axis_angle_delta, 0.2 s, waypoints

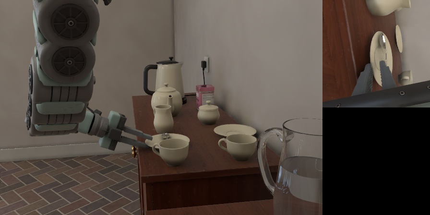R 611 -126 827, 16 -89 -42, 7 -42 91, 18. Camera -379 -76 1180, 97 -10 -24, -11 -99 -4

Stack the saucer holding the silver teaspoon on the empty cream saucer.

position: 0.0 0.0 0.0; gripper: 0.0
